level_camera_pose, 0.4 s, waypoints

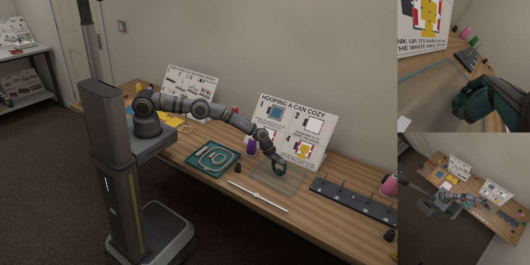R 408 903 1024, 6 100 -5, 79 -8 -61, 15, tips 13 23 103, 19 53 105, 4 47 105. Base. Camera 1706, 1 55 84, 100 -2 0
R602726506506600495579492439015t500500500i500500500m500500500 B500500500

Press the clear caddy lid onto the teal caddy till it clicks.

R602726506506600495579492439000t502523492i498486495m501489494
